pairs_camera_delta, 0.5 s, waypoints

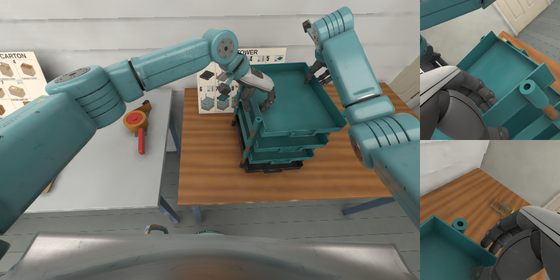R 368 -210 598, -11 36 93, 99 -4 13, 30, tips 15 25 125, 24 69 126, 6 69 125. L 143 -103 525, 10 55 83, -99 13 3, 30, tips 15 -24 124, 24 -69 125, 7 -69 125. Base. Camera 673, 0 -56 -83

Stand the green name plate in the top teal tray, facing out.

R: position x=-11 y=-24 z=-45 rotation rx=-0.3 ry=+0.1 rz=+0.2 grip=+1 thumb thumb_x=+0 thumb_y=+0 thumb_z=+0 index index_x=+0 index_y=+1 index_z=+0 middle middle_x=+0 middle_y=+0 middle_z=+1 | L: position x=-21 y=-23 z=-46 rotation rx=+0.0 ry=+0.3 rz=+0.4 grip=-1 thumb thumb_x=+0 thumb_y=+0 thumb_z=+0 index index_x=+0 index_y=+0 index_z=+0 middle middle_x=+0 middle_y=+0 middle_z=+0 | base forward=+0 left=+0 turn_left=+0.0
